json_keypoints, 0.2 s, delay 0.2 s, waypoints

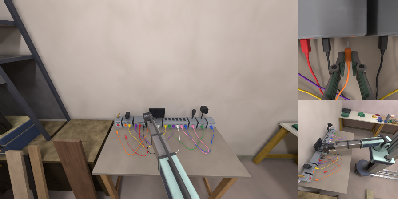R 826 202 893, 33 0 -95, 0 -100 0, 13. Base. Camera 45 172 1692, 86 2 -50, 2 -100 0
{"arm": {"points": [787.1, 202.1, 1006.6, 826.3, 218.0, 893.1, 826.3, 185.2, 893.2]}, "base": [0.0, 0.0, 0.000]}

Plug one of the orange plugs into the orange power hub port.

{"arm": {"points": [794.4, 202.2, 1006.5, 833.6, 211.7, 893.0, 833.6, 191.7, 893.1]}, "base": [0.3, 0.0, 0.000]}
